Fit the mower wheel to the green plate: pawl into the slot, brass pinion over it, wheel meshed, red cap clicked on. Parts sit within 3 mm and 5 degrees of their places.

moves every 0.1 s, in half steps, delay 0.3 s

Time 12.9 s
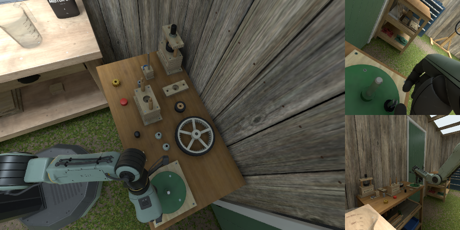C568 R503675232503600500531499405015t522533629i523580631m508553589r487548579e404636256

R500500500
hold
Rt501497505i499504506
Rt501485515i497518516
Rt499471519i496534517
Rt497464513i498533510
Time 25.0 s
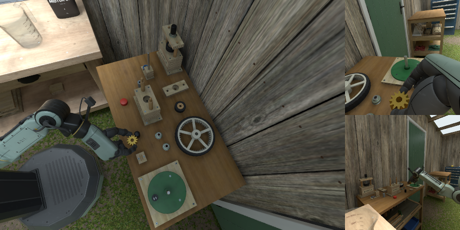C568 R480659285562573529542501409019t520529649i520581650m508554576r487552567e358653258

R540522411498516499500
R542526411498516499500t503512497
R545530415498516499500
R545528424500514500500
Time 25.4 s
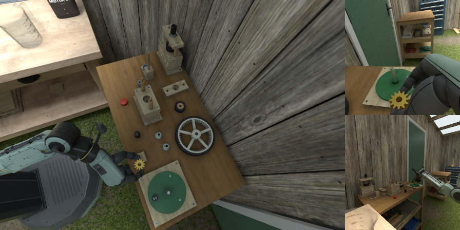C568 R489663261565573522531501405019t520530649i520581650m508554576r487552567e361653256

R541526436500514500500
R532520453498512499500
R521514472498508499500
R511508487
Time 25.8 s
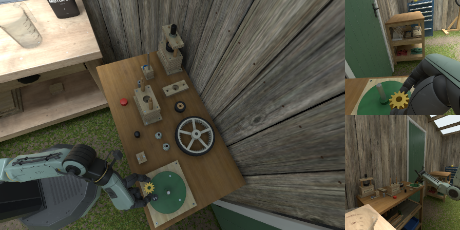C568 R499669241567573515520501402019t521530648i520581650m508554576r487552567e368651255

R504502496
hold
R499498502500502500500
hold
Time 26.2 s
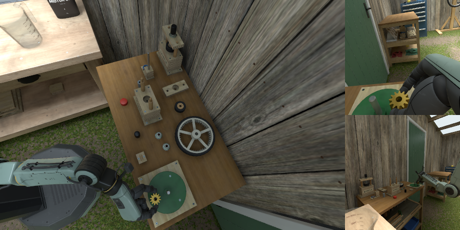C568 R504673233568573510514501401019t521530648i520581650m508554576r487552567e373650254

Rt500512498
R500500500
hold
R500502500497498501500
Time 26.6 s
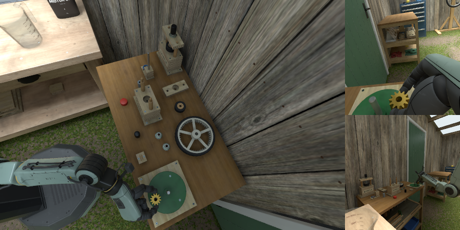C568 R504673233568573510513501401019t521530648i520581650m508554576r487552567e374650254

R497504501496496500500
R497508501497496501500
R499510502
R500512500
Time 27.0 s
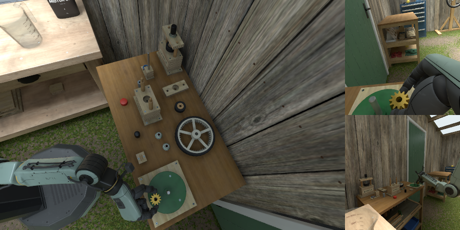C568 R504673233568573510514500401019t520530649i520581650m508554576r487552567e374650254

R500516500
R498516499
R497516501
R500516500
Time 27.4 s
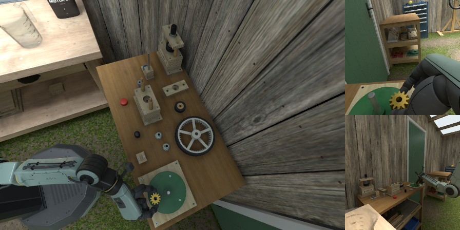C568 R504675234567574510516499401019t520530649i520581650m508554576r487552567e373650254

R500514500
R500508500
hold
hold
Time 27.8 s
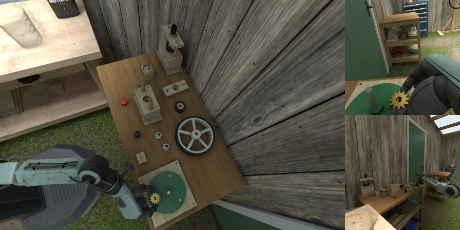C568 R504679234567574510516499401019t520530649i520581650m508554576r487552567e372650254

Rt501506499i500494499
Rt499500500i500499500
Rt500499500i500501500
hold
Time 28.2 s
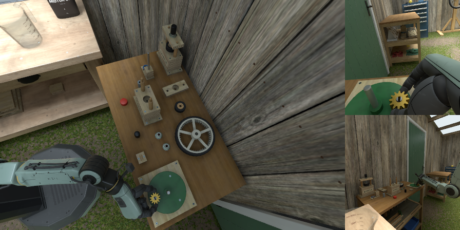C568 R504680234567573510516499401019t520530649i520581650m508554576r487552567e372650254

Rt500499500i500501500
hold
Rt500495500i500505500m500500501r500500501
Rt500492500i500510500m500499506r500498506
Rt500492500m500498509r500497508
Rm500498509r500497508
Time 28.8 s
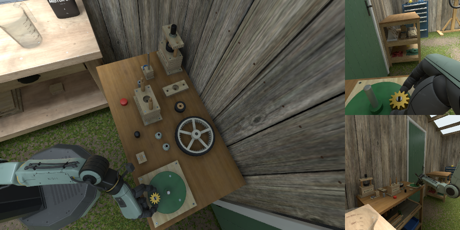C568 R504680234567574510516499401022t520527649i520583650m508554576r487552567e372650254

Rt500498500m500500507r500499506
Rm500501505r500500504
hold
hold
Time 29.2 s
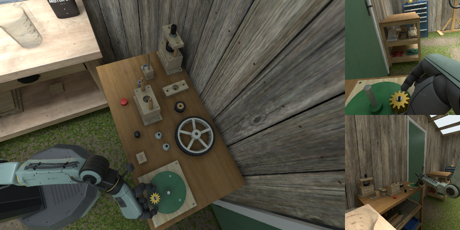C568 R504680234567574510516499401034t520519649i520593650m508552584r487549575e372650254

Rr500500501
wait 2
R500484500t500498500i500502500
R501464503
R505440512500496500500
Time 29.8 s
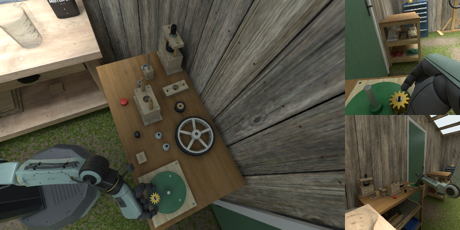C568 R504680234567574510516499401036t520519649i520593650m508553589r487549580e372650254

R513426524500490500500
R525424544500484500500
R538432562500480500500
R548454573501476498500
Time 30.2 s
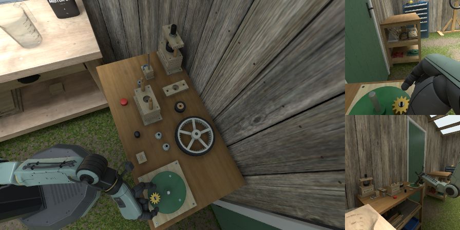C568 R504673235567573511517499401038t520517649i520595650m508553589r487549580e373650254

R553476582501474498500
R555496586503476499500
R558510585503478499500
R556522584501480498500
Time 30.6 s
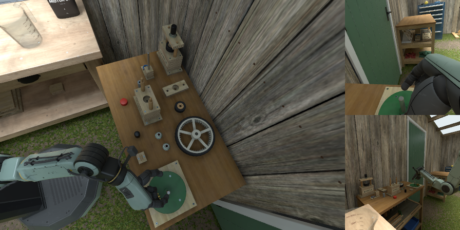C568 R512658248565573520531499405038t520517649i520595650m508553589r487549580e381648256

R554528585501480498500
R554530585503482499500
R553530582503486499500
R546528574501488498500
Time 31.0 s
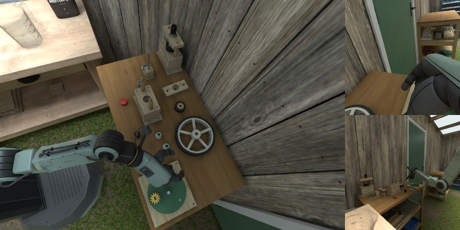C568 R523659265561573531545499411038t520517649i520595650m508553589r487549580e391643260

R538522562501490498500
R525516544501492498500
R515510523500494500500
R506504510
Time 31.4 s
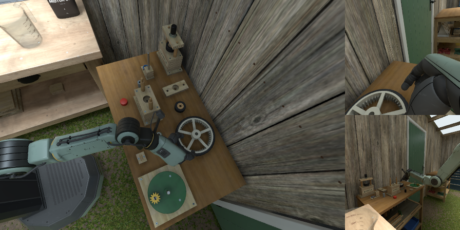C568 R536666286557572539557500418038t520517649i520595650m508553589r487549580e400637266

hold
hold
hold
R507510504
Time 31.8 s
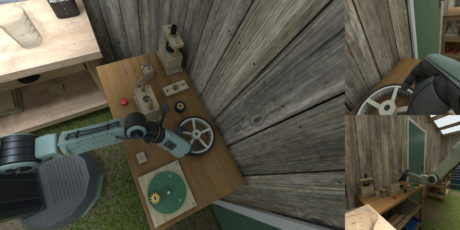C568 R540668293555572542561500421038t520517649i520595650m508553589r487549580e404634269

R515520510
R523528516
R526532520
R522530518
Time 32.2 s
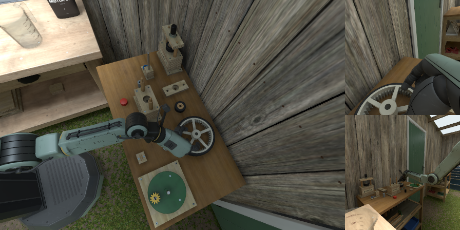C568 R541670294555572542561500420038t520517649i520595650m508553589r487549580e405634269

R518524513
R513516509
R508512506
R503506504
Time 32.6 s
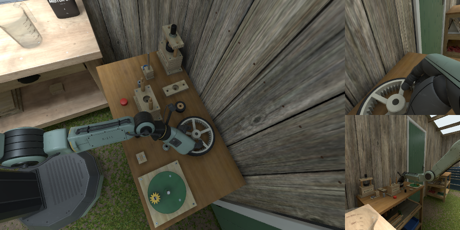C568 R546676298555572542561500421038t520517649i520595650m508553589r487549580e411628272

hold
hold
hold
Rt500502500i500499500
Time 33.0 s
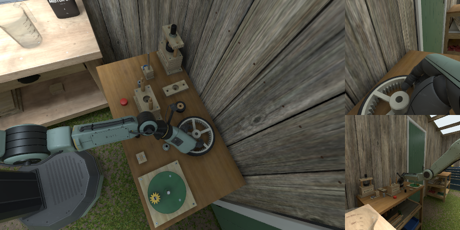C568 R548679299555572542561500420038t520517649i520595650m508553589r487549580e414625273

Rt500506500i500495500
hold
R500500500i500495500
Rt500504500i500495500
Rt500504500i500495500
Rt500504500i500495500
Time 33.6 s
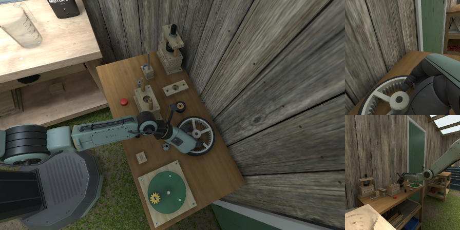C568 R548679299555572542561500420031t520522649i520591650m508553589r487549580e414625273

Rt500504500i500495500
Rt500504500i499500500
Rt500505500
Rt500504499i500494499
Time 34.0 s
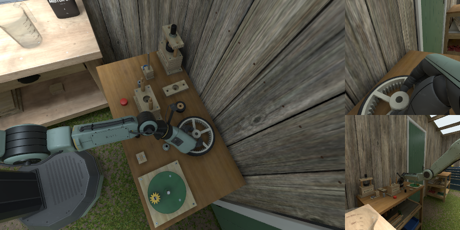C568 R548679299555572542561500420024t520526649i520586650m508553589r487549580e414625273

Rt501510497i502486497m500500497r500500497
Rt501516496i503479495m500500496r500500496
Rt501518496i503480495m500500496
R500498500m500500496r500500497
R500490500m500500496r500500497
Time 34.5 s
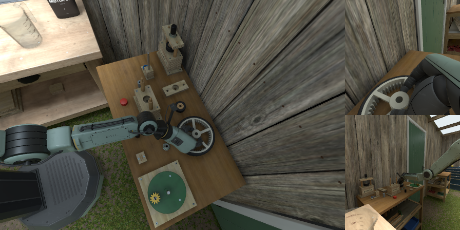C568 R548679299555572542561500420021t520529648i520584650m508553587r487549578e414625273

R500480500m500500496r500500497
R502468501503500499500m500500496r500501497
R500464500t504518495m500500496r500501497
R498470499
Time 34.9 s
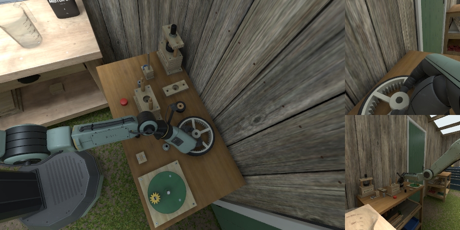C568 R548678299555572542561500420020t518529648i520583650m508553582r487549574e414625273

R498480499m500501497r500501497
hold
hold
Rt503518496r500501498
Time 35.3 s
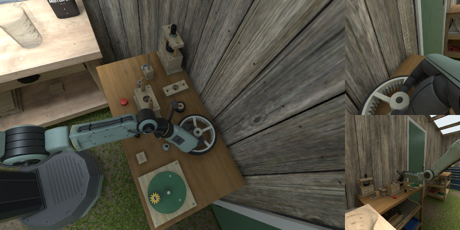C568 R548672299555572543561501420020t519529648i520583650m508553578r487550570e413626273

hold
R498496499
hold
R497494496500502500500
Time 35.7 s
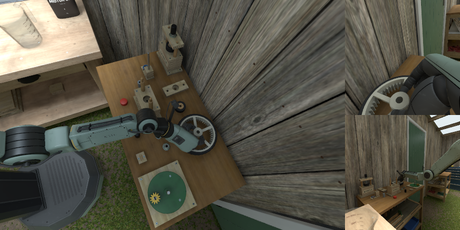C568 R548671299555572543561501420021t519529648i520583650m508554576r487551568e413626272

R493486492500504500500
R486478479500508500500
R474472462500512500500
R465464445500516500500
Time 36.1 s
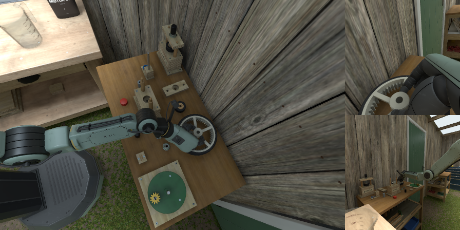C568 R548671298556572542560501420021t519529648i520583650m508554576r487551567e413626272

R460460433500518500500
R456456427499520497500
R454456426500522500500
R456456427500524500500
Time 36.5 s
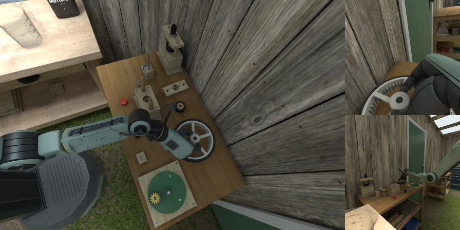C568 R542664288560572536551501414021t519529648i520583650m508554576r487551567e408631270

R457456425500526500500
R457462425500530500500
R456470422500532500500
R457482420500532500500
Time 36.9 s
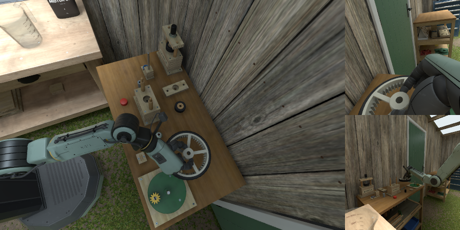C568 R532655271565571525536501407021t519529648i520583650m508554576r487551567e400637266

R458500419500530500500
R461514427498526499500
R466520438498520499500
R475520456500514500500
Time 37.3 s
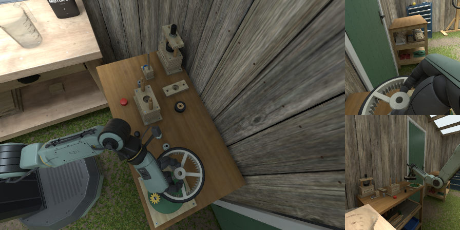C568 R523650253570571510513501401021t519529648i520583650m508554576r487551567e396640263

R485514472500510500500
R491508487
hold
hold
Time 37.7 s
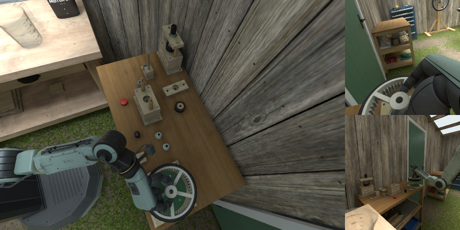C568 R516654240571571500499501400021t519529648i520583650m508554576r487551567e392643259

R499496502500502500500
hold
hold
R500504500499498502500
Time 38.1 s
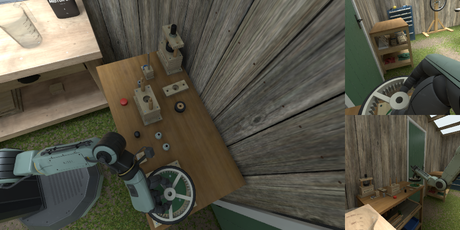C568 R516655239571571499498501400021t519529648i520583650m508554576r487551567e391643259

R500512500
R498514499
R497512501
R497514501
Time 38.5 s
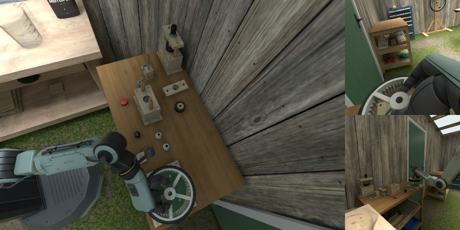C568 R516656239570571499498501400021t519529648i520583650m508554576r487551567e392643259

R498518499
R500524500
R500526500
R497524501
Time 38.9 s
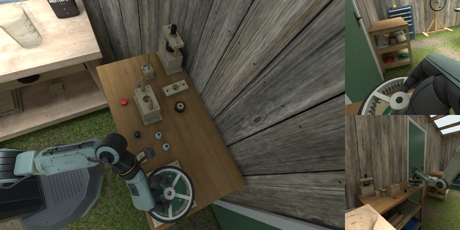C568 R516660239570572499498501400021t519529648i520583650m508554576r487551567e391643259

R497518501
R497514501
R498512499
R500512500
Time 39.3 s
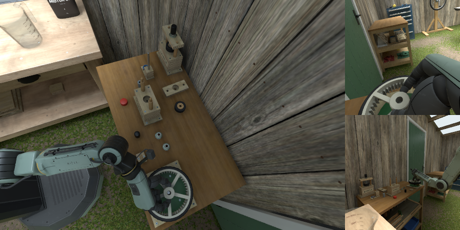C568 R516666239570571499498501400021t519529648i520583650m508554576r487551567e390644259

R498514499
R497514501
R497512501
hold
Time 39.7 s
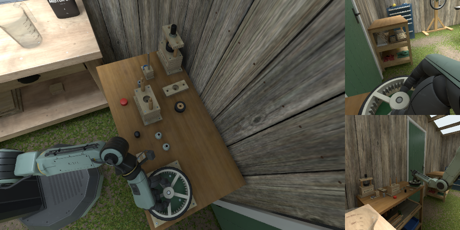C568 R516670239570571499498501400021t519529648i520583650m508554576r487551567e389644259

R500500500
hold
hold
R498498499t503514497i502486497
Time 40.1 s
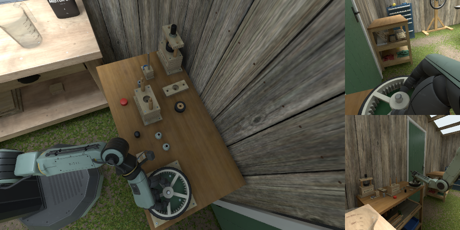C568 R516672240570571499498501400021t519529648i520583650m508554576r487551567e388644259

Rt501505499i501495499
Rt500499500i500501500
hold
Ri500501500
Rt500499500
